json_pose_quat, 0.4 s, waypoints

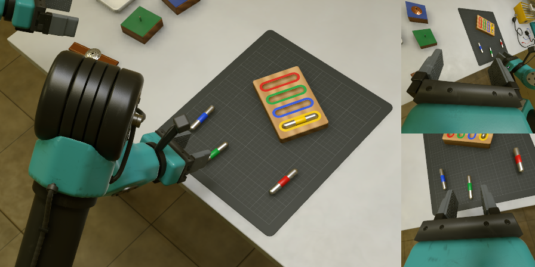R 585 -145 77, 77 -24 -58, -30 -95 0, 48. L 664 171 229, 55 -68 -49, -63 -72 30, 94. Camera 93 -610 1166, 41 36 -84, 52 -84 -11
{"right": {"position": [0.585, -0.145, 0.077], "rotation": [0.068, 0.879, -0.138, 0.450], "gripper": 0.048}, "left": {"position": [0.664, 0.171, 0.229], "rotation": [0.293, 0.831, -0.233, 0.411], "gripper": 0.094}}

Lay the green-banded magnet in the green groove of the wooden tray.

{"right": {"position": [0.591, -0.147, 0.068], "gripper": 0.033}}
